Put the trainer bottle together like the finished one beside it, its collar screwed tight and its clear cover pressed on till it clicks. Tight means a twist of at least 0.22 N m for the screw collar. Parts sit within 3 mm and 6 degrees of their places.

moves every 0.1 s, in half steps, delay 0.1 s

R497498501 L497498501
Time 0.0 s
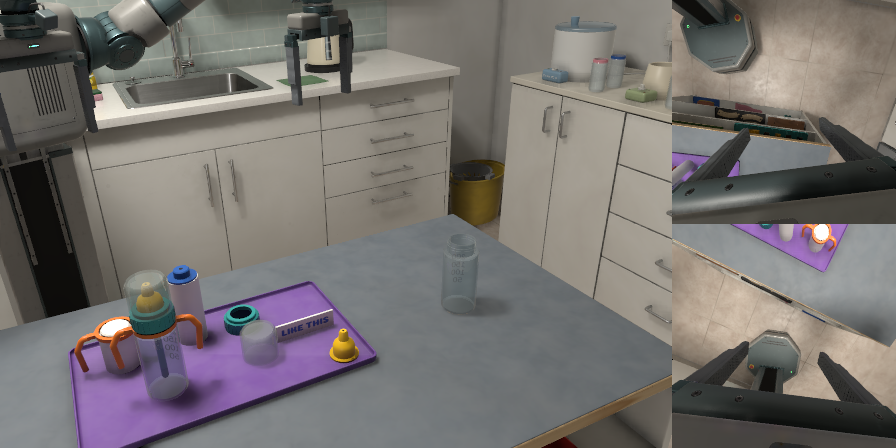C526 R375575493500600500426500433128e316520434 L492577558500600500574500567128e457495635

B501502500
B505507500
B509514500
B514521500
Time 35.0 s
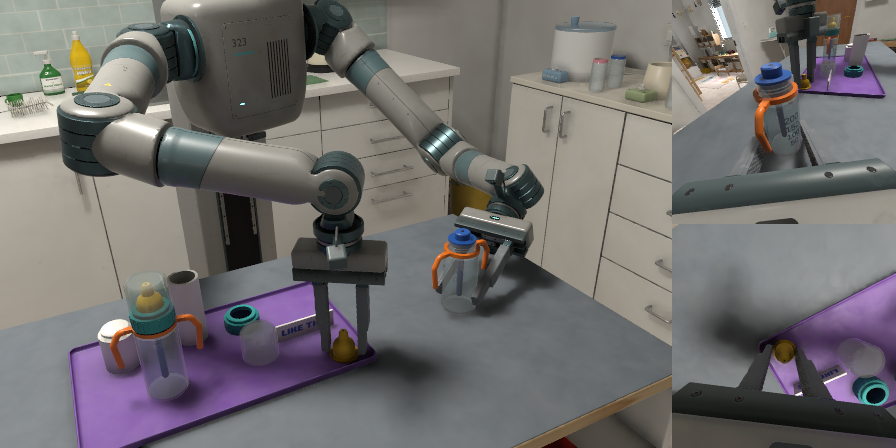C526 R500640424500600500401500517044e418557442 L547637452444541428421500562057e563617583

hold
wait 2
R499496502498500499496
hold
hold
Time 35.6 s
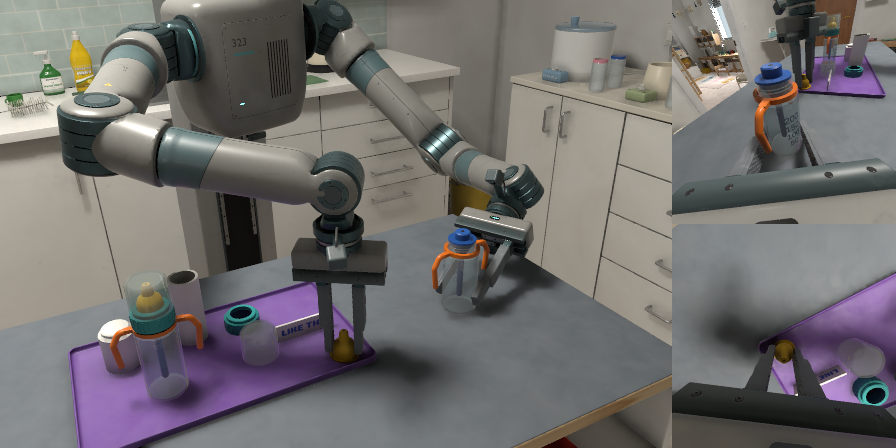C526 R500640424500600500401500517033e418557442 L547637452444541428421500562057e563617583

hold
R503478504500502500500
R505456507
R519424515500506500500
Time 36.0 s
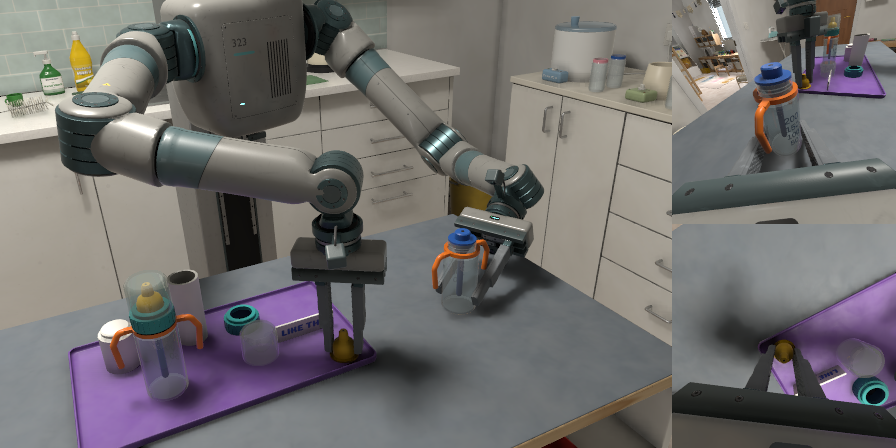C526 R500640424501600500402501517033e417557442 L547637452444541428421500562057e563617583

R534404525499508502500
R558392540501512503500
R575396551501514503500
R591408559500514500500
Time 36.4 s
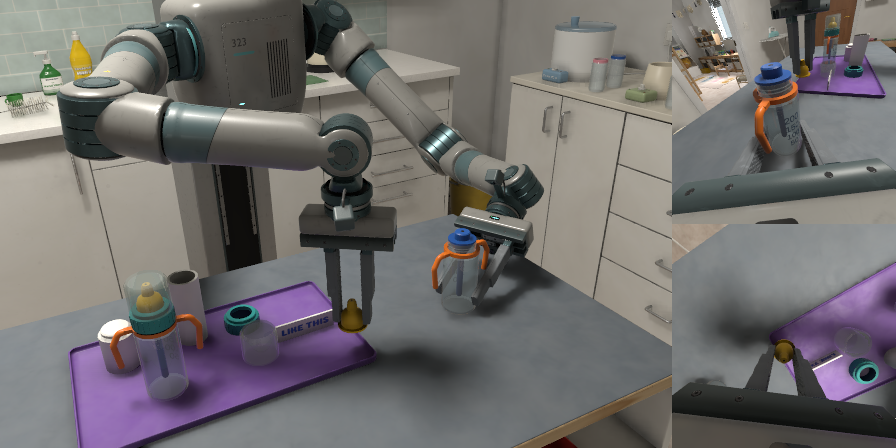C526 R505626427501600500402501521033e421551442 L547637452444541428421500562057e563617583

R601418565500514500500
R606428570500514500500
R611434573500514500500e613464539
R611440573500514500500e613462547
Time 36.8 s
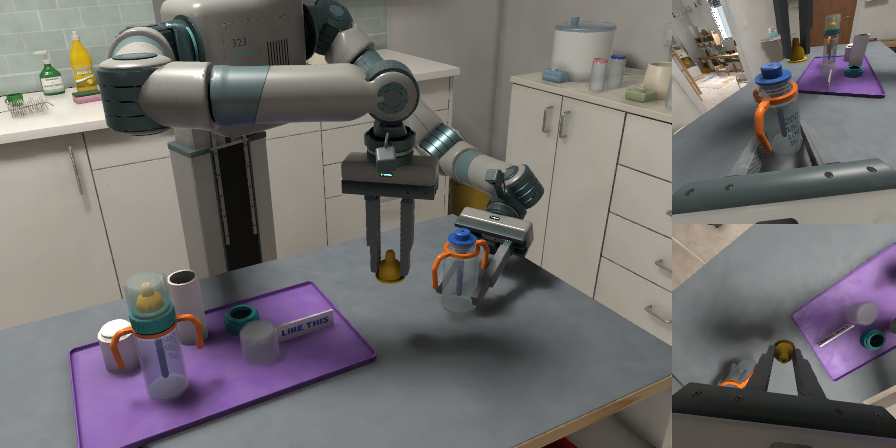C526 R521612436500600500404500529033e436544446 L547637452444541428421500562057e563617583

R611442573498514499500e617464553
R606452570498512499500
R597466565499510497500
R573490550501508498500
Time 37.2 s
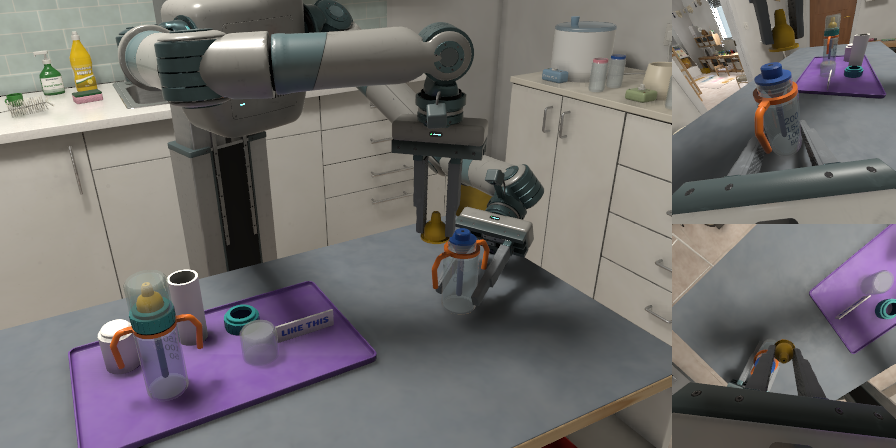C526 R539603448500600500407500537033e454538454 L547637452444541428421500562057e563617583

R547510532501506498500
R523514517
hold
hold
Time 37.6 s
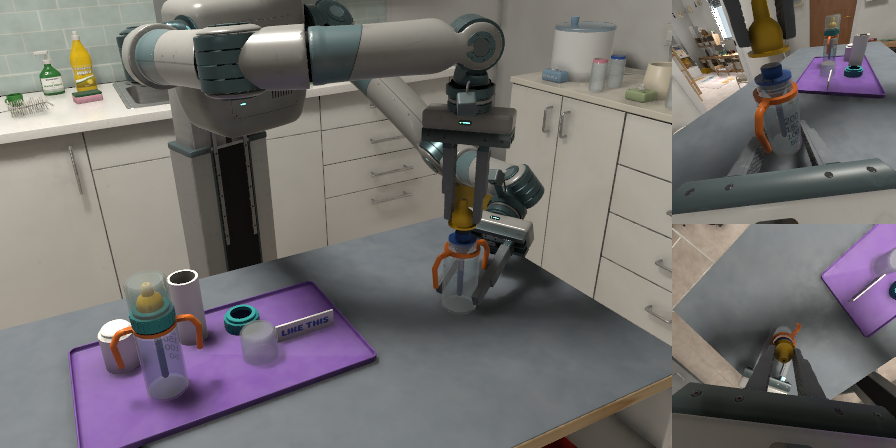C526 R549603454500600500409500540033e464538459 L547637452444541428421500562057e564617583

hold
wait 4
R496500500
hold
hold
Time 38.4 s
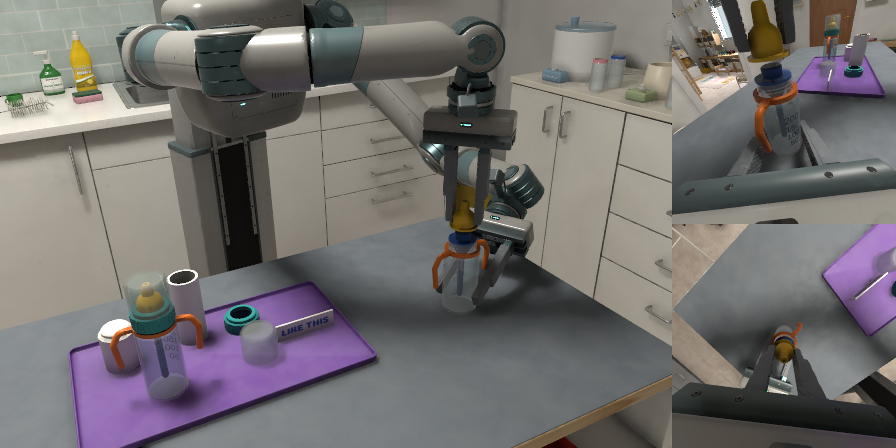C526 R549603455500600500409500541033e464538459 L547637452444541428421500562057e564617583

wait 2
R496504503
R496512503
R498518504
R499520502
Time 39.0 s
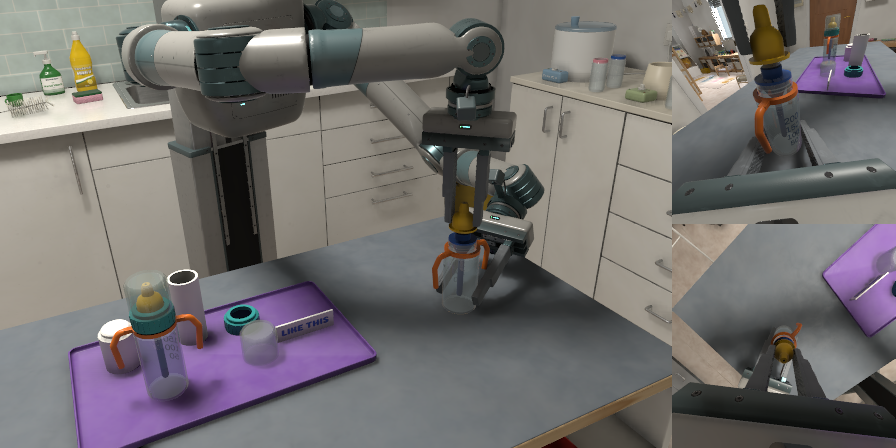C526 R549604455500600500409500541033e463539459 L547637452444541428421500562057e564617583

R499520502
R497516501
R497510501
R497504501
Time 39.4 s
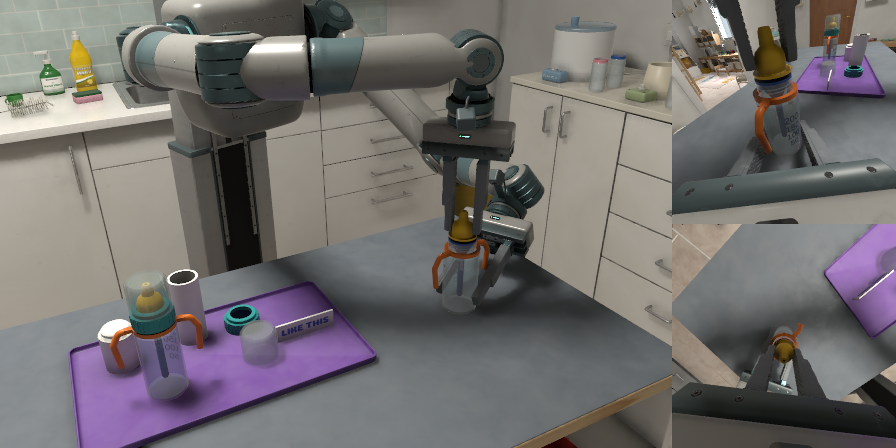C526 R549608455500600501409500541033e463541459 L547637452444541428421500562057e564617583

hold
hold
R499500502500500500516
hold
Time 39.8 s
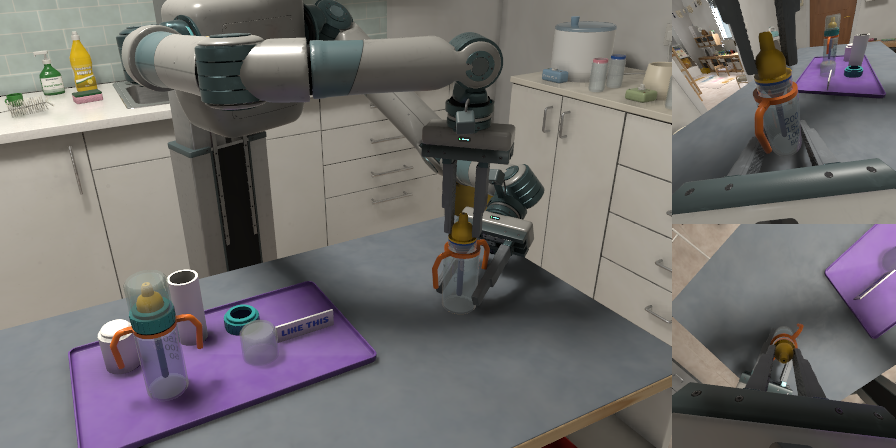C526 R549609455501600501409500541033e463541459 L547637452444541428421500562057e564617583

hold
hold
R496494503
R495480502
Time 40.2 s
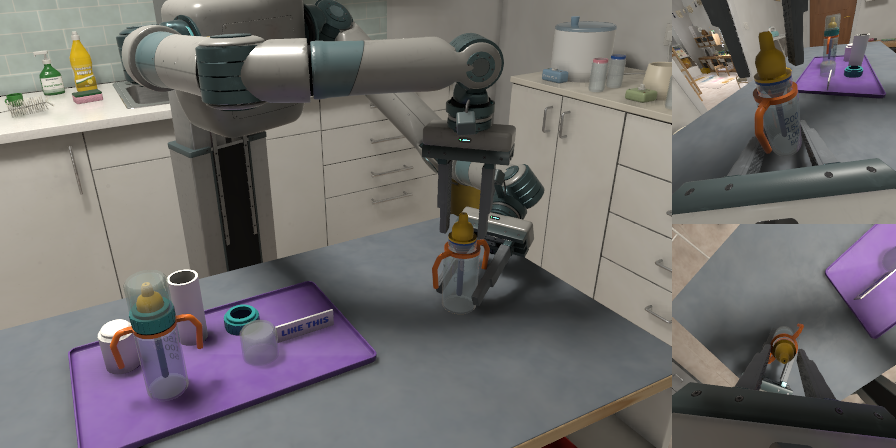C526 R549609455500600501409500541049e464541459 L547637452444541428421500562057e564617583

R491460500498500499506
R476432499
R456416497500500500510
R422420493500498500500
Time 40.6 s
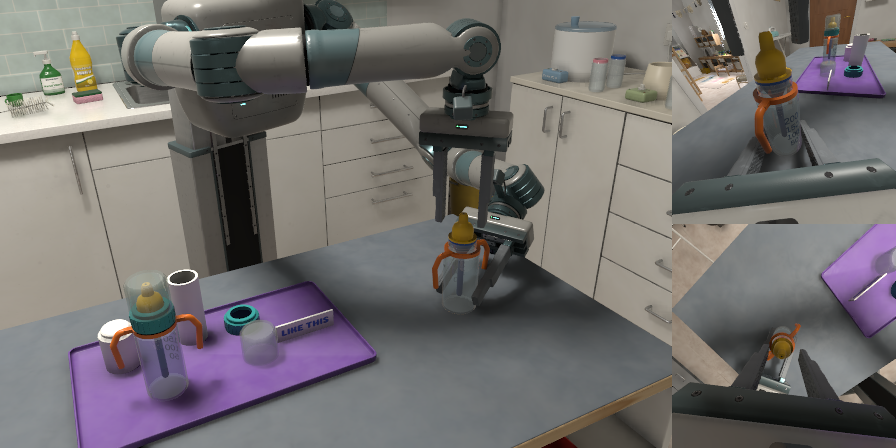C526 R547602454501600500409501540059e462538458 L547637452444541428421500562057e564617583

R394442491502498501503
R373472487
R364496487502498501503
R363516489
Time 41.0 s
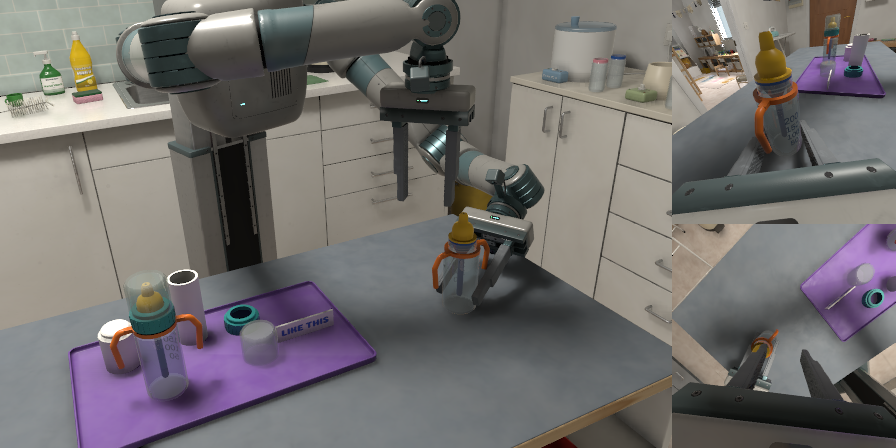C526 R531593453501600500408501540065e448533451 L547637452444541428421500562057e564617583

R363528489501498503503
R363534489501498503500
R363536489501498503503
R363538489
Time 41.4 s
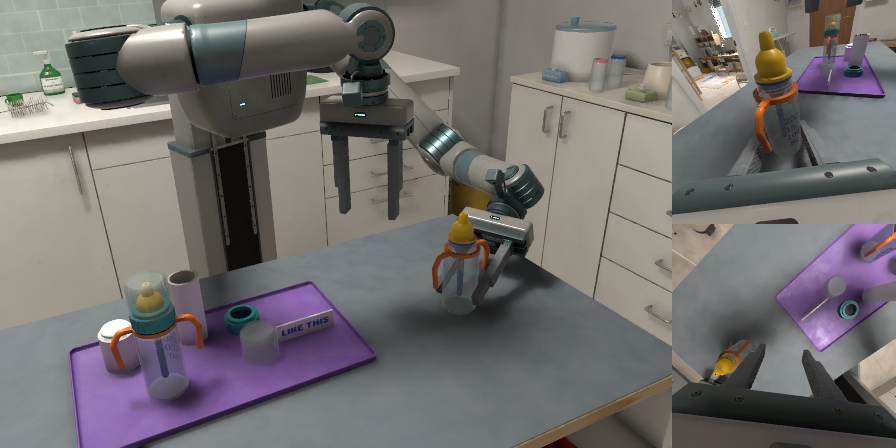C526 R509598450501600500408501539071e426535444 L547637452444541428421500562057e564617583

R365538490502498501503e372520489
R366540488
R368540489500498500503
R370548490
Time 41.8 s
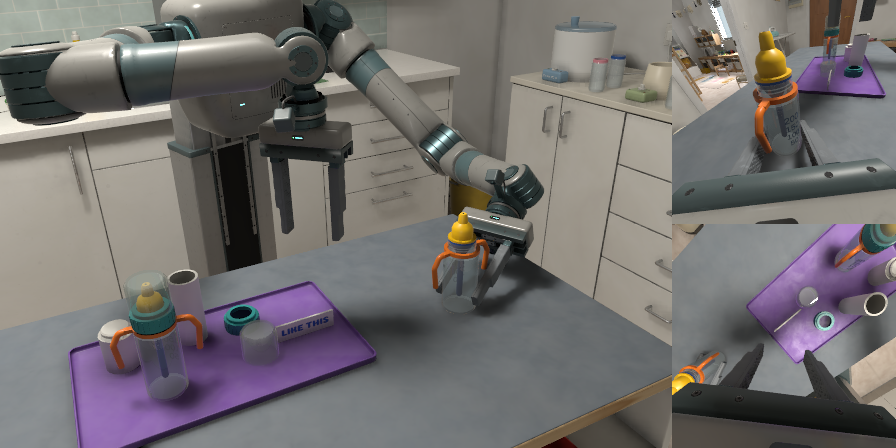C526 R487604448501600500407501538077e404539442 L547637452444541428421500562057e564617583

R376556491499498502503
R387570492501498503500
R402580493
R423590495502498501500
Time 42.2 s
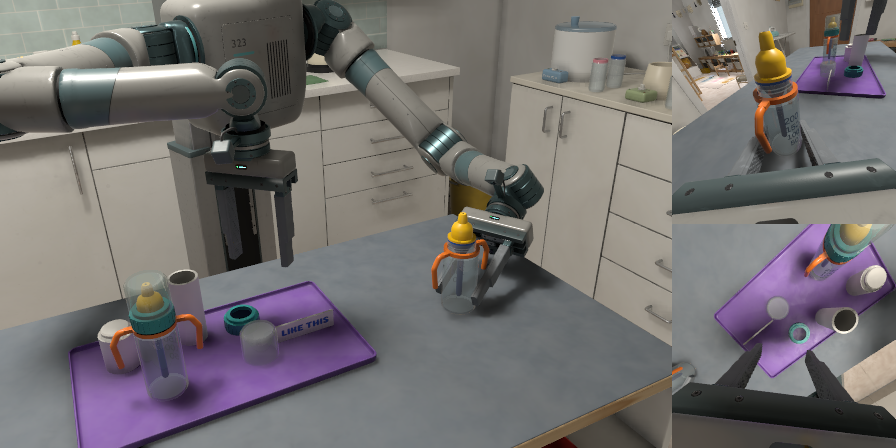C526 R467614446501600500407501537080e383544444 L547637452444541428421500562057e563617583

R446592496500498500500
R467582498
R483562502e492518502
R494536503e500510500
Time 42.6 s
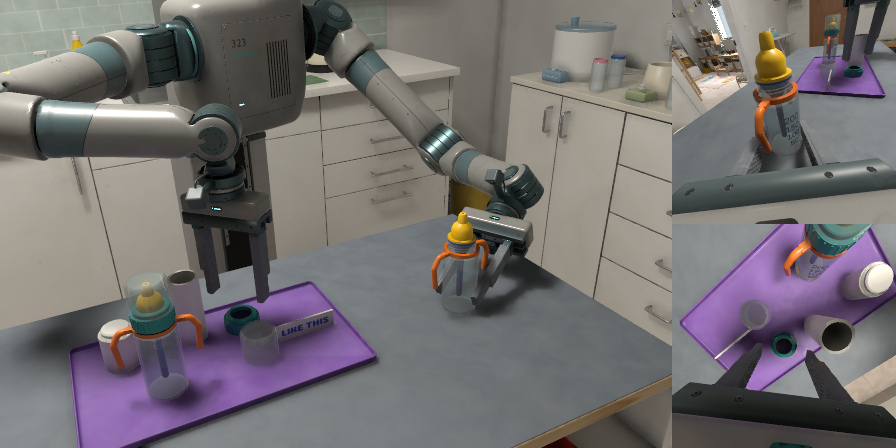C526 R458629445500600500407500536080e373551446 L547637452444541428421500562057e564617583

R499516502
hold
hold
hold
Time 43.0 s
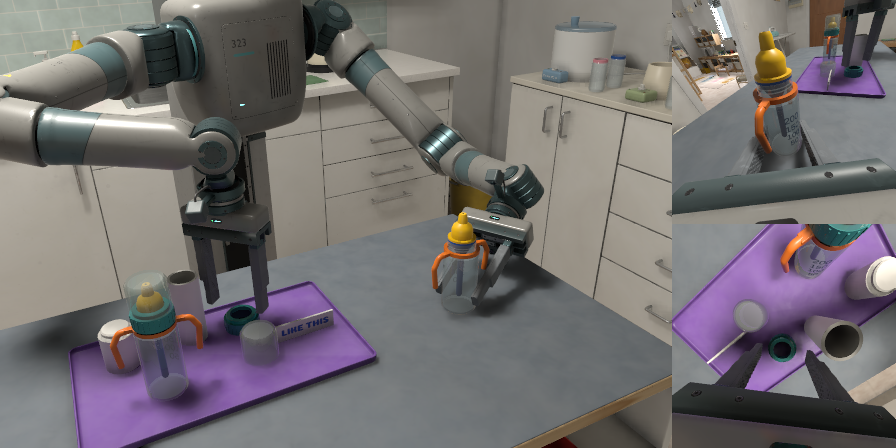C526 R457633445500600500407500536080e373552446 L547637452444541428421500562057e564617583

hold
hold
R501496503
R503496504
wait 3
R504516502500500500496
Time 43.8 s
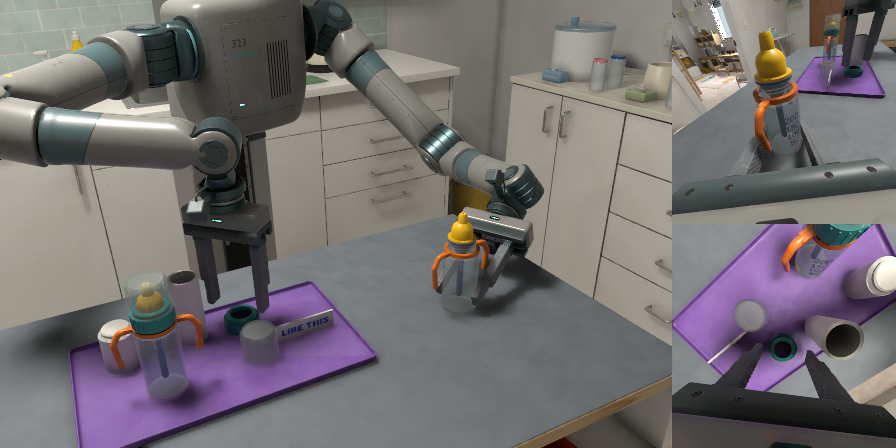C526 R457633445500600500407500536080e373552446 L547637452444541428421500562057e564617583

R505534503500500500492
R504548502
R503548504
R501532503
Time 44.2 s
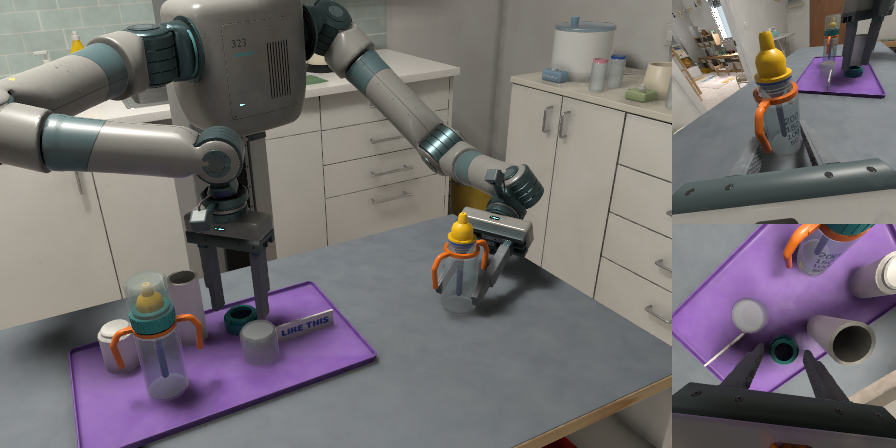C526 R458637445500600500407500536072e374554446 L547637452444541428421500562057e564617583

hold
hold
R499500502
R499498502500500500482
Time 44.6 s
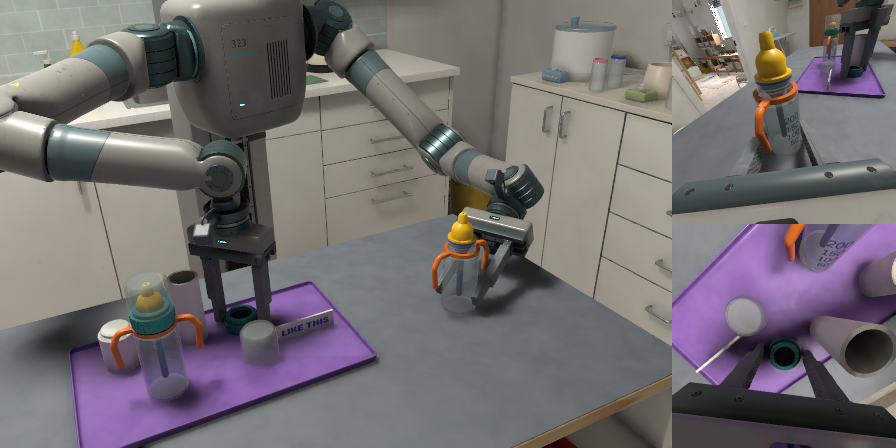C526 R458641445500600500407500536072e375556446 L547637452444541428421500562057e564617583

hold
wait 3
R501498503500500500496
hold
hold
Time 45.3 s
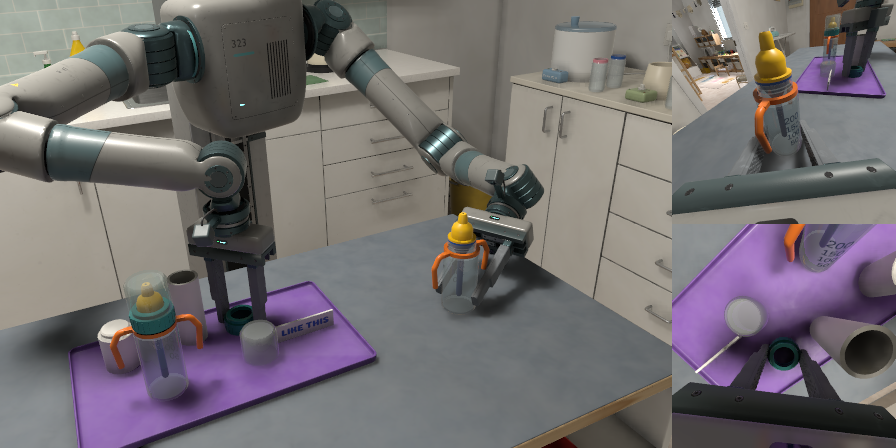C526 R458641445500600501407500536057e375556446 L547637452444541428421500562057e564617583

R501480503498496499500
R505458503498492499500
R522426505498482499500
R542404506499472502500e539458487
R569396512499460502500
